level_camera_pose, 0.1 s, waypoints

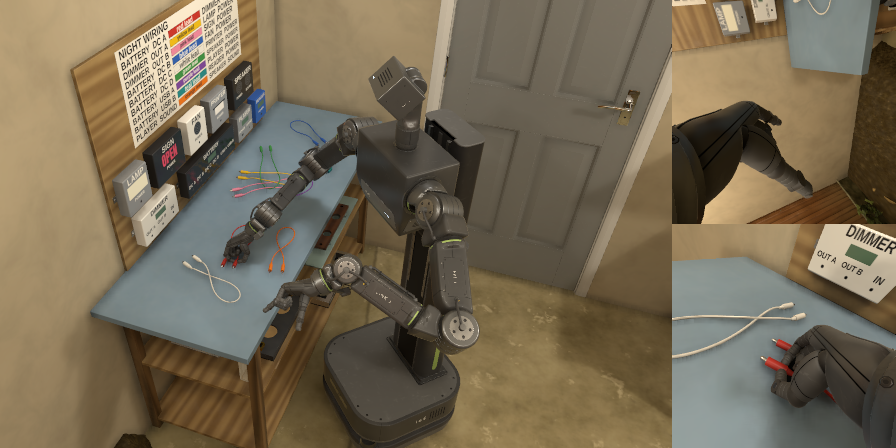R -288 1358 1428, -5 93 -37, -98 2 18, 0, tips 15 29 90, 15 48 92, 5 37 57, -8 34 51, -18 34 46. L -100 1110 979, -45 57 -68, 83 0 -56, 61, tips 13 11 103, 13 -89 104, 5 -37 62, -9 -33 56, -18 -33 51. Base. Camera 2120, 2 64 77, 100 -3 0
R428840607495593463402502518000t500500500i500500500m500500500r500500500l500500500 L475777495455557432583500444061t500500500i500500500m500500500r500500500l500500500 B500500500

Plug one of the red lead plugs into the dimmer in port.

R428835609495593463401501517000t503522484i505479483m500500499r500500499l500500498 L475777495454558432583500444061m500500501r500500501l501500501
